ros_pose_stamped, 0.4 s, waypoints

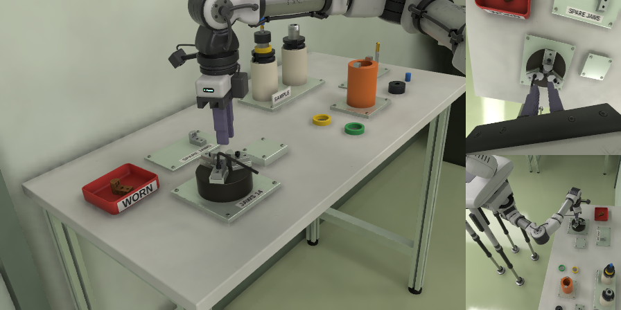R 642 238 131, 1 0 -100, 67 -75 1, 18. Base. Camera -34 590 503, 77 -42 -48, -51 -86 -8
pose: {position: {x: 0.6417, y: 0.2377, z: 0.1306}, orientation: {x: 0.935, y: 0.356, z: 0.003, w: 0.002}}
gripper: {position: 0.0178}
base: {forward: 0.0000, left: 0.0000, turn_left: 0.000}

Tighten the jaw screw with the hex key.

pose: {position: {x: 0.6332, y: 0.2587, z: 0.1301}, orientation: {x: 0.994, y: 0.113, z: 0.003, w: -0.001}}
base: {forward: 0.0000, left: -0.0001, turn_left: 0.000}
